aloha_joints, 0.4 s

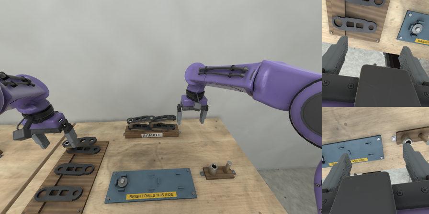R joints 149 1 15 76 17 -88 41, 564 -165 268, 0 0 -100, 0 -100 0, 94. L joints 161 -16 -29 102 48 -83 -9, 466 343 268, 0 0 -100, 0 -100 0, 94. Torso joints 753. Base. Head -4 33. Camera 140 -6 627, 83 -5 -55, -6 -100 0
[2.810, -0.281, -0.498, 1.774, 0.840, -1.451, -0.151, 1.00, 2.600, 0.025, 0.266, 1.330, 0.289, -1.540, 0.713, 1.00, 0.753, 0.000, 0.000, 0.000, -0.062, 0.581]

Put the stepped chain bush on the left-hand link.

[2.812, -0.278, -0.501, 1.777, 0.838, -1.449, -0.155, 1.00, 2.599, 0.021, 0.268, 1.328, 0.291, -1.541, 0.717, 1.00, 0.753, 0.001, 0.000, -0.043, -0.062, 0.581]
